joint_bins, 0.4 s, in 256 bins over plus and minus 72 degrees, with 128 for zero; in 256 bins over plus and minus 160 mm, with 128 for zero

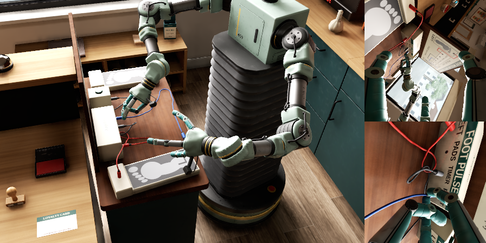R joints 84 23 -113 97 47 -68 147, 636 -65 41, 70 12 -70, 66 -47 59, 19, tips 0 29 102, 11 6 148, -8 7 147. L joints 49 47 -26 72 -87 81 -20, 629 285 231, 44 -85 -28, 86 30 42, 142, tips 0 82 147, 71 -41 147, -71 -41 147. Torso joints 410. Base. Camera 1049 1058 1122, -38 -62 -68, -87 50 3

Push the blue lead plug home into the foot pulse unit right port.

128 128 128 127 128 130 126 48 128 128 128 128 128 128 128 128 128 128 128 128 128 128 128 128 255 128 128 128 128 128 128 128 128 128 128 128 128 128
